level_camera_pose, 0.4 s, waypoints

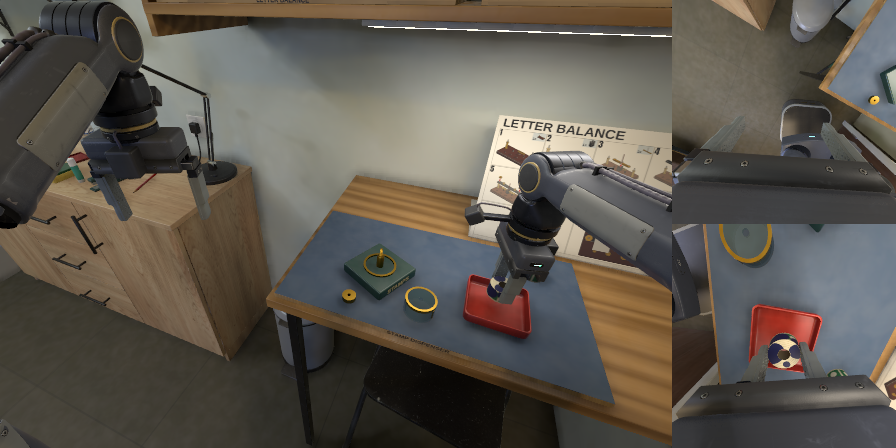R 304 426 383, 0 100 0, 16 0 99, 43. L -261 263 387, 0 100 0, 100 0 3, 110. Base. Camera 499, 0 60 80, 100 0 0
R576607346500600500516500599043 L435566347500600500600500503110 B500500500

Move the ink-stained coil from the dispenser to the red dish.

R576608345500600500516500599038
